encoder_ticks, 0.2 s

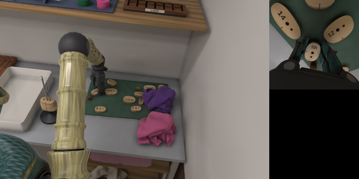R joints 126 -12 0 81 10 -45 44, 870 -94 34, 0 0 -100, -66 -75 0, 44. Torso joints 562. Base. Camera -204 -415 1058, 74 6 -67, 15 -99 8
3480,1914,2045,2966,2162,1536,2549,44,562,0,0,2048

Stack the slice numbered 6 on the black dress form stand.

3516,1915,2052,2983,2159,1520,2540,36,562,0,0,2048
